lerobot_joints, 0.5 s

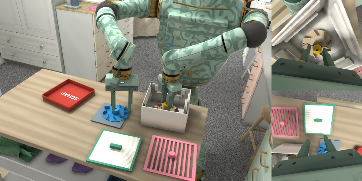R joints 105 26 -105 68 -107 87 -4, 617 -158 157, 13 4 -99, 34 -94 0, 47. L joints 107 -1 -119 90 -99 73 -159, 417 -26 71, 0 -1 -100, 71 71 -1, 39. Torso joints 311. Base. Camera 1261 97 693, -79 -25 -56, -32 95 3
{"right_j1.pos": 104.6, "right_j2.pos": 25.7, "right_j3.pos": -105.3, "right_j4.pos": 67.9, "right_j5.pos": -107.1, "right_j6.pos": 86.6, "right_j7.pos": -3.9, "right_grip.pos": 42, "left_j1.pos": 107.3, "left_j2.pos": -1.4, "left_j3.pos": -118.7, "left_j4.pos": 89.9, "left_j5.pos": -99.3, "left_j6.pos": 73.2, "left_j7.pos": -159.4, "left_grip.pos": 36, "t1.pos": 311.1, "forward.pos": 0.0, "left.pos": 0.0, "turn_left.pos": 0.0}

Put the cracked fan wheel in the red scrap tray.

{"right_j1.pos": 104.6, "right_j2.pos": 25.8, "right_j3.pos": -105.3, "right_j4.pos": 67.9, "right_j5.pos": -107.1, "right_j6.pos": 86.6, "right_j7.pos": -3.9, "right_grip.pos": 42, "left_j1.pos": 107.3, "left_j2.pos": -1.2, "left_j3.pos": -118.7, "left_j4.pos": 89.9, "left_j5.pos": -99.3, "left_j6.pos": 73.1, "left_j7.pos": -159.5, "left_grip.pos": 21, "t1.pos": 311.1, "forward.pos": 0.0, "left.pos": 0.1, "turn_left.pos": 0.0}
